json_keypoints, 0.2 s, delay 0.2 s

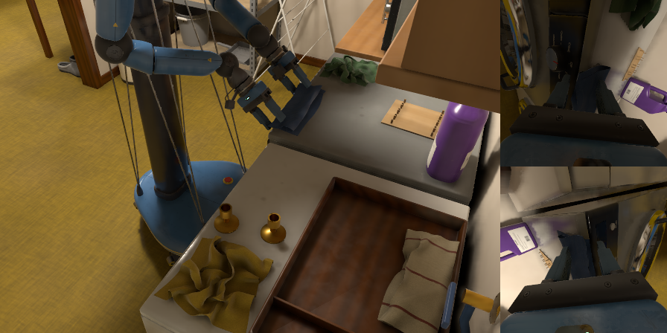R 396 -76 855, 74 0 -67, -67 0 -74, 50. L 395 142 855, 74 0 -67, 67 0 74, 50. Base. Camera 807 -1042 1610, -34 66 -67, 89 46 0
{"right": {"points": [306.9, -75.6, 935.9, 419.0, -75.7, 880.7, 372.1, -75.7, 829.3]}, "left": {"points": [306.3, 142.6, 936.0, 418.6, 142.3, 881.2, 371.8, 142.2, 829.6]}, "base": [0.0, 0.0, 0.000]}

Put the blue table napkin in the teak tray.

{"right": {"points": [311.0, -75.6, 940.3, 425.0, -75.7, 889.2, 380.1, -75.7, 836.1]}, "left": {"points": [312.4, 142.0, 941.2, 426.2, 142.0, 889.7, 381.0, 142.2, 836.8]}, "base": [0.0, 0.1, 0.000]}
